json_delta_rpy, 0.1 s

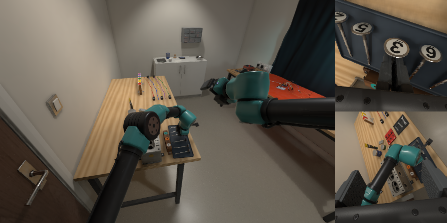R 572 -201 462, 80 26 -54, -14 -80 -59, 94. L 745 -98 43, 27 17 -95, -95 -10 -29, 5. Camera 58 -1 737, 81 -1 -59, -1 -100 0

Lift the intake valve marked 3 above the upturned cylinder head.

{"left": {"position": {"x": 0.0, "y": 3.3, "z": 10.7}, "rotation": {"roll": -1.0, "pitch": -2.3, "yaw": 0.0}, "grip": 0.00}}
